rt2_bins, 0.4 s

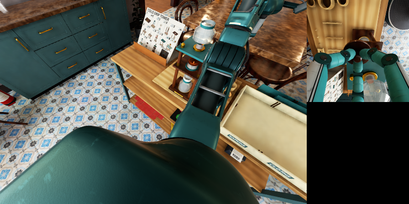R 655 45 417, 0 0 -100, -85 52 0, 10, tips 0 -14 152, 11 6 152, -11 6 152. Base. Head 38 59. Camera 84 42 670, 41 32 -85, 62 -79 0

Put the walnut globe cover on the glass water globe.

0 116 179 177 128 128 146 245 128 128 128 128 128 128 128 128 128 128 128 128 128 128
